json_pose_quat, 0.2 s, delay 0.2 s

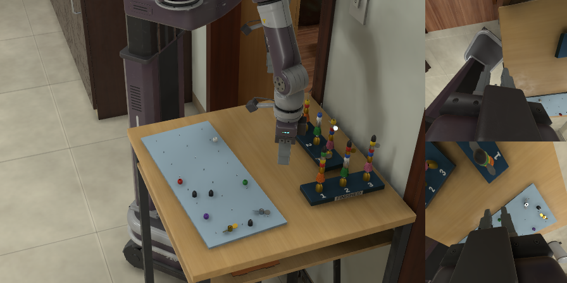R 461 -382 917, 0 1 -100, 32 -95 -1, 23. L 256 23 908, -1 0 -100, 48 -88 -1, 26. Camera 889 -1619 1937, -36 71 -60, 89 46 1
{"right": {"position": [0.461, -0.382, 0.917], "rotation": [0.003, -0.987, -0.163, 0.000], "gripper": 0.023}, "left": {"position": [0.256, 0.023, 0.908], "rotation": [0.003, -0.969, -0.246, 0.004], "gripper": 0.026}}

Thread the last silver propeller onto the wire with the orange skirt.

{"right": {"position": [0.454, -0.465, 0.871], "rotation": [-0.001, -0.987, -0.159, -0.003]}, "left": {"position": [0.256, 0.023, 0.907], "rotation": [0.004, -0.969, -0.247, 0.004]}}
